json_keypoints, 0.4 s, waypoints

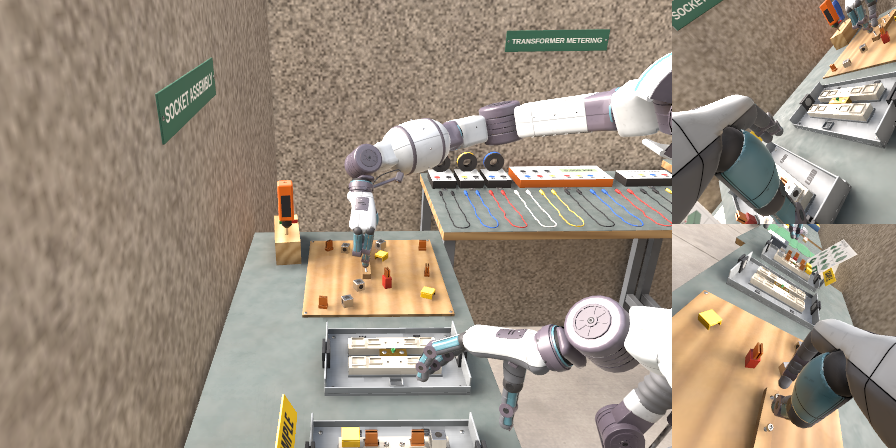R 742 -224 915, 0 0 -100, 8 100 0, 4, tips 21 40 153, 24 76 155, 9 55 93. L 557 345 970, 31 -4 -95, -84 45 -30, 119, tips 22 14 152, 30 -130 154, 6 -130 154. Base. Camera 698 1068 1592, 9 -91 -41, -100 -9 -1
{"right": {"points": [742.4, -223.8, 1034.5, 741.1, -236.0, 914.5, 743.0, -211.8, 914.5], "thumb": [21.2, 40.4, 153.4], "index": [23.7, 75.6, 155.2], "middle": [8.9, 54.6, 92.6]}, "left": {"points": [519.0, 349.5, 1084.3, 498.1, 376.4, 949.9, 615.3, 313.9, 991.1], "thumb": [21.5, 13.6, 151.9], "index": [29.9, -129.6, 153.6], "middle": [5.8, -130.2, 154.5]}, "base": [0.0, 0.0, 0.000]}

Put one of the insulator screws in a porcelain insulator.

{"right": {"points": [741.3, -223.5, 1016.0, 740.2, -235.7, 896.0, 742.1, -211.3, 896.0], "thumb": [21.3, 40.8, 153.4], "index": [23.7, 75.3, 155.4], "middle": [8.9, 54.6, 92.2]}, "left": {"points": [519.1, 349.7, 1084.8, 498.2, 376.5, 950.3, 615.4, 314.1, 991.6], "middle": [5.8, -130.1, 154.5]}, "base": [0.2, -0.1, 0.000]}
